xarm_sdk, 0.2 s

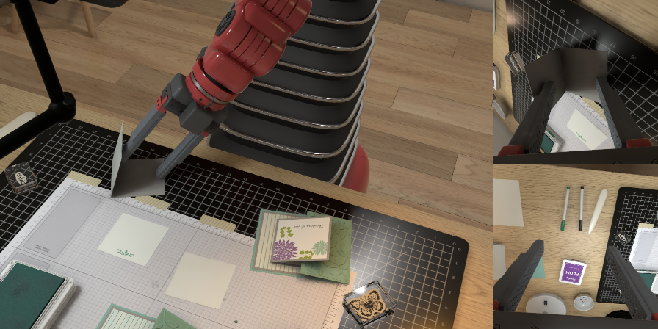R 632 -328 291, 0 0 -100, 0 100 0, 80. L 616 -9 39, 35 -51 -79, -37 70 -61, 51. Camera 1211 361 689, -68 -25 -69, -38 93 4
right.set_servo_cartesian([632.3, -327.7, 290.5, 179.8, -0.1, 179.9])
right.set_gripper_position(850)
left.set_servo_cartesian([615.9, -9.0, 38.7, -142.1, 3.2, -149.3])
left.set_gripper_position(547)

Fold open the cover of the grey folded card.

right.set_servo_cartesian([633.0, -326.9, 290.5, 179.9, -0.1, 179.9])
left.set_servo_cartesian([621.0, -18.5, 34.8, -154.2, 3.4, -150.0])
left.set_gripper_position(685)
